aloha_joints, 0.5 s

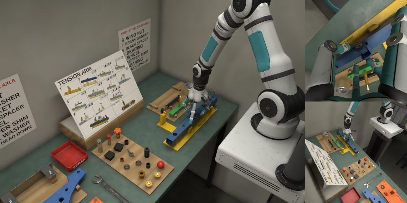R joints 23 34 124 0 21 -23, 445 -165 91, 0 0 -100, 100 0 0, 59, tips 0 -38 147, 112 -37 130, 22 31 146, -21 30 146, -113 -37 129. Torso joints 834. Base. Camera -17 802 953, 49 -62 -61, -78 -63 2
[0.405, 0.601, 2.164, -0.008, 0.372, -0.400, 0.37, 0.000, -0.038, 0.147, 0.112, -0.037, 0.130, 0.022, 0.031, 0.146, -0.021, 0.030, 0.146, -0.113, -0.037, 0.129, 0.834, 0.000, 0.000, 0.000]

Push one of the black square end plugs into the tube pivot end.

[0.406, 0.578, 2.169, -0.008, 0.394, -0.401, 0.40, 0.000, -0.044, 0.147, 0.115, -0.037, 0.127, 0.021, 0.028, 0.146, -0.026, 0.035, 0.146, -0.112, -0.037, 0.129, 0.834, 0.000, 0.000, 0.000]
